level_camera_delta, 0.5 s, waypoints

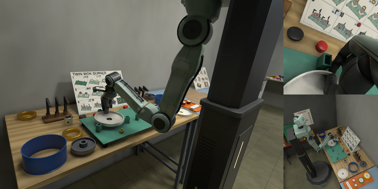R -186 443 929, 5 99 -13, -36 14 92, 0, tips 22 47 127, 25 63 130, 8 54 76, -13 51 68. Base. Camera 503, 3 30 95, 99 -10 0

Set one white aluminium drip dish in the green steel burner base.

R498510499499500500500t504521487i505479484m500499501r500499500 B500500500
